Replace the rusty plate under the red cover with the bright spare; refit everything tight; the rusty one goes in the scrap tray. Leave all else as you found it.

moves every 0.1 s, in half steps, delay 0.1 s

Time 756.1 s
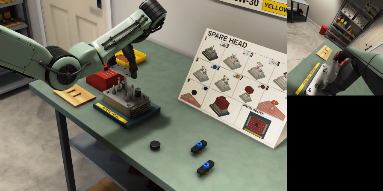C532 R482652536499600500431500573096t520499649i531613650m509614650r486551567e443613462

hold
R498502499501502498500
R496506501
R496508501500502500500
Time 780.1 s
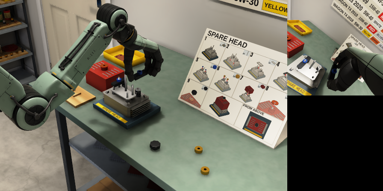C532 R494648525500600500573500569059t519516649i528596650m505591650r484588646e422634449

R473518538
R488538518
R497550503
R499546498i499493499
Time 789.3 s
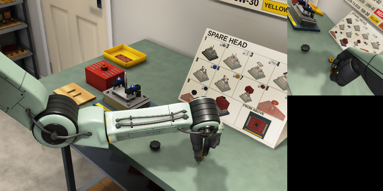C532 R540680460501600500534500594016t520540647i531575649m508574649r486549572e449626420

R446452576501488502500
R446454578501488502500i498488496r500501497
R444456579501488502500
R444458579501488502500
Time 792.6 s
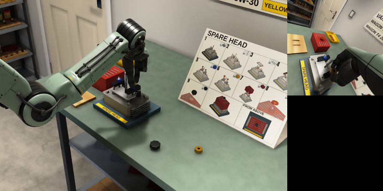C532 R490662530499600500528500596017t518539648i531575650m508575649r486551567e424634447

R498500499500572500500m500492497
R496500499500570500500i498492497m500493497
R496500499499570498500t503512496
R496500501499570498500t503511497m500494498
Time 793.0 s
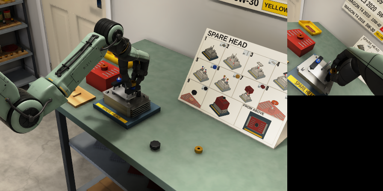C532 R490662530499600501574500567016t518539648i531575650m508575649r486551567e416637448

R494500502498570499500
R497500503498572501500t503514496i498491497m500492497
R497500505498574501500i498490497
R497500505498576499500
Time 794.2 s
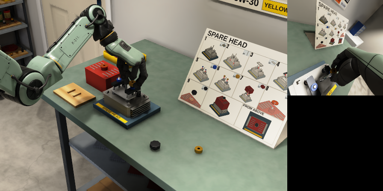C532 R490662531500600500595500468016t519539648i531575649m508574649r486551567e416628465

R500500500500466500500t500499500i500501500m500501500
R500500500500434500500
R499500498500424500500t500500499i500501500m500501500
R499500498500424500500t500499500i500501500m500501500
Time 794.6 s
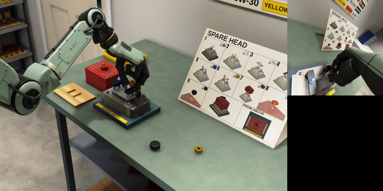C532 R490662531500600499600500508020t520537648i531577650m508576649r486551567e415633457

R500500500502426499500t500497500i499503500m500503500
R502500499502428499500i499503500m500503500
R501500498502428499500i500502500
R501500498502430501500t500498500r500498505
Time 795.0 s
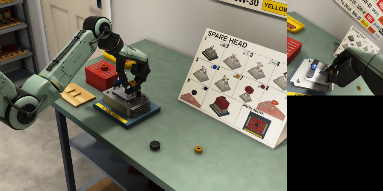C532 R490663530501600499580500560026t520534648i530580650m508579649r486551567e416637448

R501498498501432502500m500501500r500497507
R504498499501430502500t500498500r500498509
R502500499502428501500r500499509
R502500499501428502500t500503500i500496500m500496500
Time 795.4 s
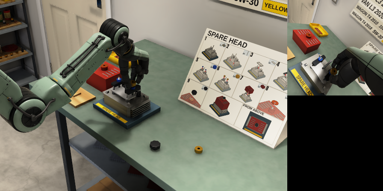C532 R490663530501600500537500593028t519533648i531580650m508580650r486549576e423635447

R502500499501426502500
R502498499501442502500i500496500m500496500
R501498498501472502500t500503500i500497500m500497500
R499500498501510502500t500502501
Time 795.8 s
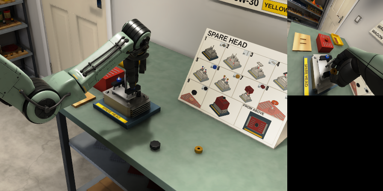C532 R491663530500600500497500600021t520536648i531576650m508576650r486548580e431630449

R498500499500546500500t500502499m500498499r500500499
R498500499500566500500t501511497i499494498m500494498r500500497
R498500501500572500500t502520493i498490497m499490496r500500496
R500500500500574500500t502521493i498489496m499488495
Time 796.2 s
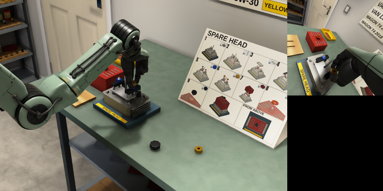C532 R490663530499600500540500592017t519539648i531574650m508575650r486548577e423635447

R500500500499572498500t503521493i498488496m499487495r500500497
R500498500499570498500r500500497
R498498501499570498500t502521493r500500497
R498500501499572498500m500489495r500501497
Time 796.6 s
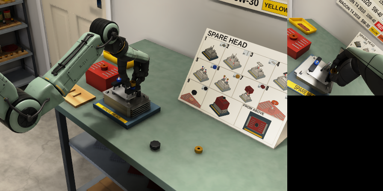C532 R490663530500600500582500557016t520539648i531574649m507574649r486549573e416637448

R500500500498572501500t501519494i498490497m500490496r500501497
R500498500498572501500
R498500501498574501500t501517494i498491497m500491496r500501497
R500500500500576500500t501516495r500501497
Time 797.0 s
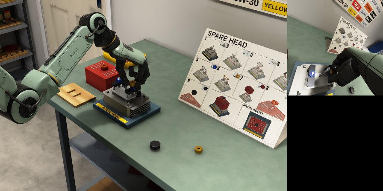C532 R490663531500600500600500504016t520539648i531574650m508574649r486550570e415633457

R500498500498574499500t500512496i499493498m500493497r500501498
R498498501498548499500t500505499i500498499m500497499r500500501
Rt500501500i500501500m499500500r500499502
R499498498501472502500t500499500m500501500
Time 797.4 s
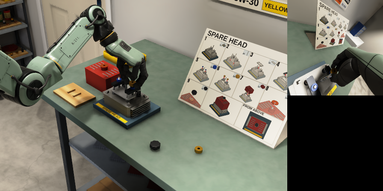C532 R490663531501600500595499468018t520538648i531575650m508575650r486550570e416628465

R499500498501436502500i500501500
R499500498500424500500t500499500i500501500m500501500
R499500498500422500500t500498500i500502500m500503500
R500500500502424499500t500497500i500503500m500504500
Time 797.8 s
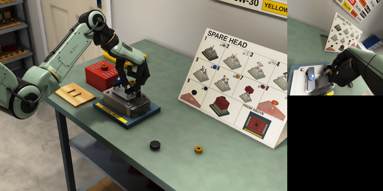C532 R490663530500600499599501513021t520536648i531577650m508576650r486550570e415633457

R500500500502426499500t500498500
R502498499502426499500t500498500m500502500r500499503
R501498498502428499500r500499506
R501498498502430501500t499498500r500499507
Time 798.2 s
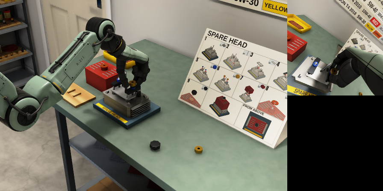C532 R490663530500600499573501569027t520534648i531580650m508580650r486549573e417637448

R502498499502428501500r500500506
R502498501502428501500t499498501r500500504
R502500499502426501500t500502501i500496500m500496500
R502498499502424501500t500504500i500495500m500495500
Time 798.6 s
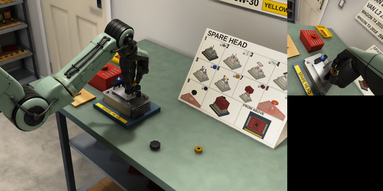C532 R490663530500600499526501597028t519532649i531579650m508579650r486548579e425633447

R502498499502438501500t500506500i500495500
R502498499502470499500t500503499i500500499m500500499
R500498500500506500500t501508498i499497499m500497499r500500498
R498498499500542500500t502516495i498492498m500493497r500500496
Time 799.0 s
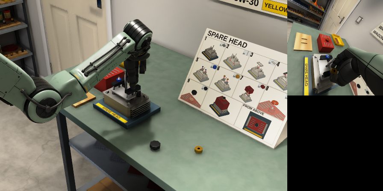C532 R491663530500600499502501600020t520537648i531577650m508576649r486548579e430630449

R498498501502564499500t502520493i498490497m500491496
R498498501502572499500t502515495i499491497m500493497r500500496
R498498501500574500500t503518494i499490496m499492496r500500497
R499498502500572500500t503519493m499491496r500500497
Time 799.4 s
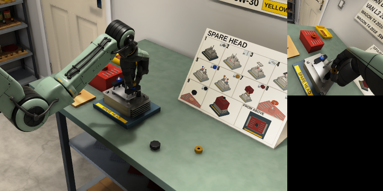C532 R490663530499600500552501586016t519540647i531575649m508575649r486548574e421636446

R499498502499570498500t503521493i498488497m499489496r500501497
R499496502499570498500i498489497r500501497
R501496502499570498500
R501498502499572498500t504520493r500501497
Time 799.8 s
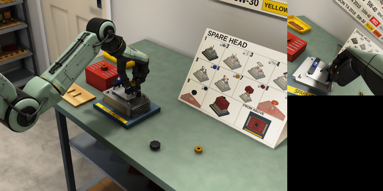C532 R490663530499600500588501547016t518540647i531575650m507574649r486549571e415636450

R501498502499574498500
R501498502498576499500
R501498502498578501500t504519494m500491497r500502499
R501498502498576501500t503516495i498491497m500493497
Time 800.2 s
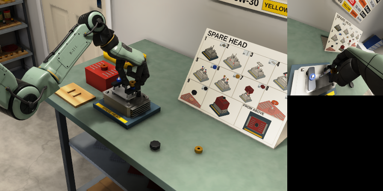C532 R490663531500600501600500490016t519539648i531575650m507574649r486551568e415632460

R501498502498552499500t501507498i499496499m500497499r500500499
R500498500t499500500i500501500m500500499r500499501
R499498498500476500500t500499500m500501500
R499498498501438502500i500501500r500499501
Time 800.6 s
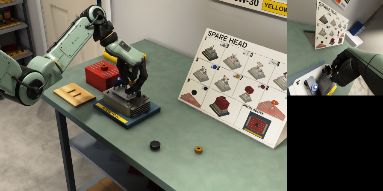C532 R490663531500600500597500476019t518537648i531576650m507575649r486551568e416629463

R499498498500424500500t501500500i500501500m500501500
R501498498500424500500t500498500i500502500m500502500
R499500498500424500500i500503500m500503500
R500502500502426499500i500502500
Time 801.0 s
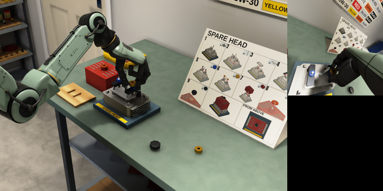C532 R490663530500600499594500533023t519536648i531578650m507577649r486550569e414636452

R502500499502428501500t500498500r500499502
R501500498501430502500t500498500m500501500r500499506
R501500498502430499500t501497500m501501500r500499507
R502500499502430501500i500501500r500499507
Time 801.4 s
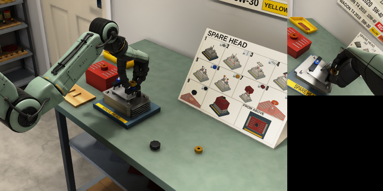C532 R490663530501600499563500577027t519534648i531580650m508579649r487549574e418636447

R502500499501430502500r500500505
R502500499501428502500t500503501i500497500m500498501r500500504
R502500499501426502500i500495500m500496501
R501500498501436502500t500504500
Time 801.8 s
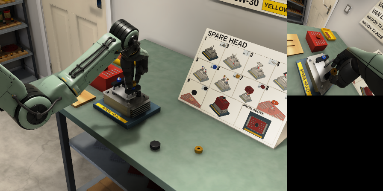C532 R490663530501600499513501599024t520534649i531578650m508578650r487549579e428632448

R501498498501464502500t500502500i499499500m500499500
Rt501508498i499496499m500496498r500500498
Rt501516495i499492497m499492496r500500496
R498500499t502519494i499490497m499491496
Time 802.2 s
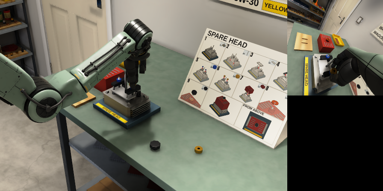C532 R491663530501600500497500600018t520538648i531576650m508576649r487549578e431629449

Rr500500496
R498498501t502519494i498490497m500491497r500500497
R498498501500512500500t503521493i498488496m500490496r500500497
R498498501500540500500i498487496r500501497
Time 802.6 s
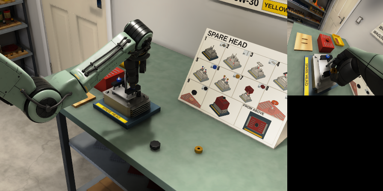C532 R491663530500600500501500600016t519540648i531575649m508574649r487549574e431630449

R496498501500564500500m500490496r500501497
R496498501500572500500t502519494i498489497m500491497r500501497
R496498501502572499500t503520494r500501497
R498500501499570498500t503519494r500501497
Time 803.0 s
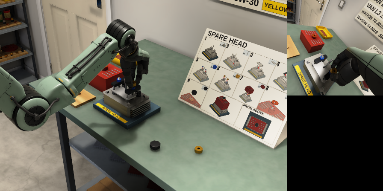C532 R490663530499600500551500586016t519539648i531575650m508574649r486550570e421636446

R499500502499570498500t503517495i498490497m500492497r500501498
R499500502499570498500t502514496i498492498m500494498r500501498
R499500502499570498500t502512497i499493498m500495498
R499500502498572501500t502510497i499493498
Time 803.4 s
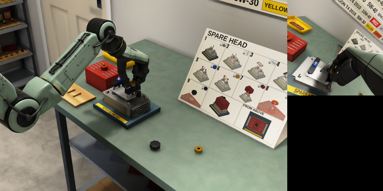C532 R490663530500600501588500548016t519539648i531575650m508574650r486551567e415637449

R499500502498574501500t502509497i499494498m500496498
R499500502498576499500t502508498m500497499
R499500502498578499500
R501500502498578501500t502510497m500496498
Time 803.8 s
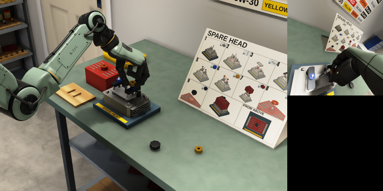C532 R490663531500600501600500492017t519538648i531575650m508575650r486551567e415632459

R501500502498554501500t501505499i500497499m500498499
R501498502498522499500t500500499i500501500m500500499
R500498500500482500500t500499500m500501500
R499500498500444500500i500501500m500501500
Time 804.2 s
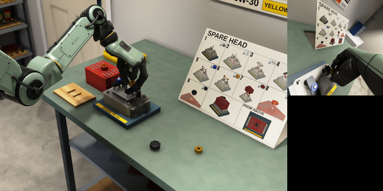C532 R490663531500600500597500475020t519537648i531576650m508576649r486551567e416629464

R499500498500424500500t500499500i500501500m500501500
R499500498500422500500t500498500i500502500m500502500
R499500498500426500500t500497500i500504500m500504500
R499500498500426500500i500503500
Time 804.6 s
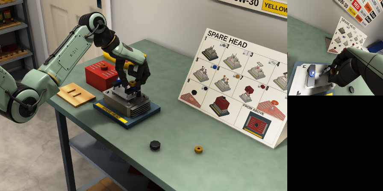C532 R490663530500600499595500531024t519535648i531579650m508578649r486551567e414636452

R502500499502428499500i500501500m500502500r500500501
R501500498502430501500t500498500r500498506
R501500498501430502500r500497509
R504500499501430502500r500498509
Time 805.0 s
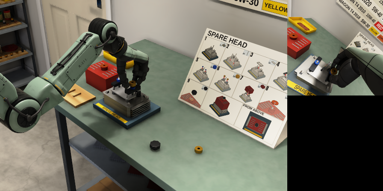C532 R490663530500600499564500577028t519533648i531580650m508580649r487549572e418636447

R504500499502430501500i500501500r500499507
R502500499502428501500t501502500i500497500m501498500r500500505
R501500498501426502500t501504500i500495500m501496500
R501500498501434502500r500500501
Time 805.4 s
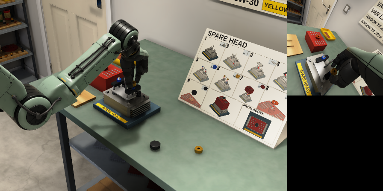C532 R490663530501600500514500599024t519534648i531578650m508578649r487548580e427632448

R502500499501462502500i500497500m500496500
R500500500501498502500t500500501i499500500m499500500
R498500499501536502500t500505499i499496499m499498499r500500499
R496500499500562500500t501512497i499493498m499495498r500500496
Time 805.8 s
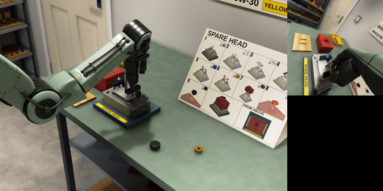C532 R490663530500600500510500599020t520536649i531576650m508576649r487548580e429631448

R496500499500572500500t501515495i499491497m500493497
R498500501500572500500t503516495i499491497m500492497r500500496
R500500500499572498500t503517494i498490497m500490496r500500497
R498498501499570498500t504520493i498489497m500490496r500500497
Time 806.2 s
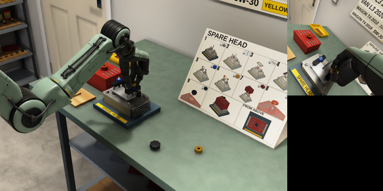C532 R490663530500600500561500579016t519539648i531574649m508575649r487548575e419636446

R498498501498570501500r500500497
R499498502498570501500t503519493r500501497
R499498502499572498500i498488496r500501497
R499498502499574498500
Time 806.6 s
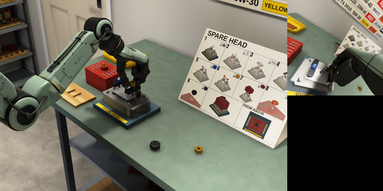C532 R490663530500600501593500537016t520539647i531574650m508575649r487549571e414636451

R499500502498576501500t502518494i498489496r500501497
R501500502498576501500
R501498502498578501500t502517495i498490497r500501498
R498498501498558501500t501509498i499496499m500496499r500500501
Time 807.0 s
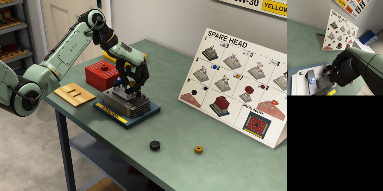C532 R490663531500600501598500479016t520539648i531574649m508575649r486550568e416630462

R498498501498526501500t500501500i500501500m500501500
R498498501498486501500t500500499
R499500498498446501500i500501500m500501500
R499500498500426500500t500499500
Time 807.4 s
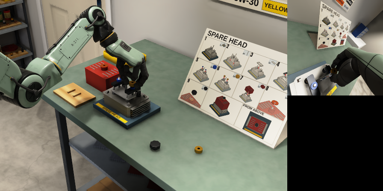C532 R490663531500600500599500487020t520538647i531576650m508576649r487550569e415631461

R499500498500424500500t500499500i500501500m500502500
R499500498500424500500t500497500i500502499m500503499
R499500498502426499500
R501500498502428499500t500499500i500501500m500502500
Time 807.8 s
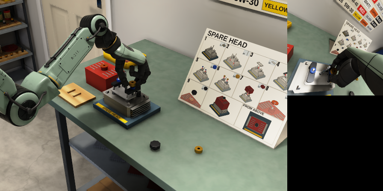C532 R490663531500600499590500543024t519535647i531578649m508579648r487550569e415636451

R501500498501430502500t500499501i500502501m500500501r500499504
R502498499501430502500t500498501m500500501r500499506
R504498499502430501500m500500501r500499507
R504500499502430501500r500499506
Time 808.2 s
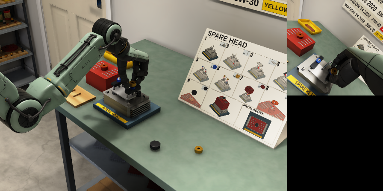C532 R490663530500600499555500584027t519533648i531580650m508580649r487549575e420636447

R501502498501430502500t500501501i500497500m500498501r500499505
R501500498501428502500t500504500i500494500m500495500
R502498499501432502500m500495500
R502498499501458502500i499498499m500498499
